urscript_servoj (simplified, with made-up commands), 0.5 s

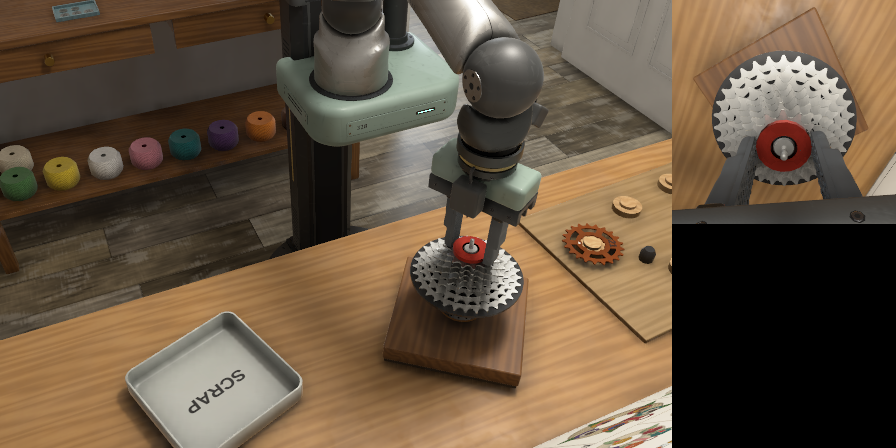R joints 28 42 29 72 -20 72 -117, 645 -123 152, 0 0 -100, 88 47 0, 42. Torso joints 452. Base. Camera 1123 -512 711, -68 30 -66, 41 91 0
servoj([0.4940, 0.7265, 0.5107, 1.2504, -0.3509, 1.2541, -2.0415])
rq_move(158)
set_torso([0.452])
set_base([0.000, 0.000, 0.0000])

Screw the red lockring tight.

servoj([0.3540, 0.6894, 0.2604, 1.2502, -0.1741, 1.2263, -1.0061])
rq_move(182)
set_base([0.000, 0.000, 0.0001])
